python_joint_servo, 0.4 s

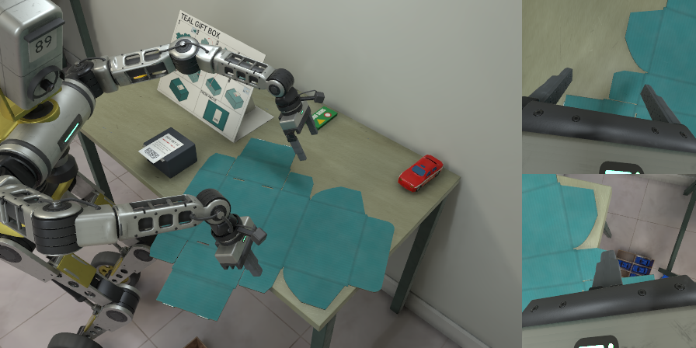R joints 114 30 -124 75 96 -59 50, 629 -222 894, 43 -6 -90, -13 -99 0, 0. L joints 102 23 -112 44 106 -61 10, 695 230 896, 43 -8 -90, -17 -99 0, 110. Torso joints 288. Base. Camera 757 -821 1818, -13 69 -71, 98 18 -1
right.servo_j([1.989, 0.527, -2.156, 1.301, 1.669, -1.026, 0.880])
right.gripper.move(0.000)
left.servo_j([1.785, 0.394, -1.956, 0.765, 1.853, -1.067, 0.176])
left.gripper.move(0.110)
torso.move(0.288)
base.move(0.000, 0.000, 0.000)

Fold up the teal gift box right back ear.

right.servo_j([1.894, 0.561, -2.144, 1.364, 1.536, -0.978, 1.000])
right.gripper.move(0.001)
left.servo_j([1.753, 0.400, -1.966, 0.787, 1.831, -1.019, 0.196])
left.gripper.move(0.049)
